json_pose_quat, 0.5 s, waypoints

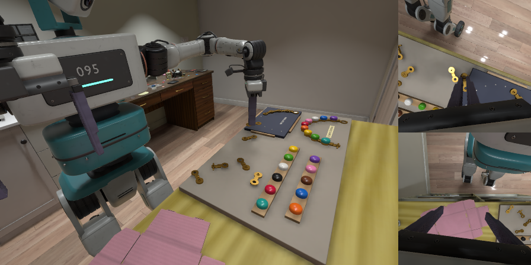R 305 -139 1053, 0 0 -100, 0 100 0, 128. L 303 470 894, 0 -1 -100, -61 79 -1, 10. Base. Camera 666 -126 1221, -67 58 -47, 69 71 -10
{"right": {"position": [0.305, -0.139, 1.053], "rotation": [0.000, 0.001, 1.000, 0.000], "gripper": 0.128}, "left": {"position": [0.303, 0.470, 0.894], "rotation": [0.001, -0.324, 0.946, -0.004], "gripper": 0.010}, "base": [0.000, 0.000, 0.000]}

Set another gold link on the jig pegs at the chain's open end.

{"left": {"position": [0.269, 0.600, 0.893], "rotation": [0.001, -0.639, 0.769, 0.002], "gripper": 0.000}}
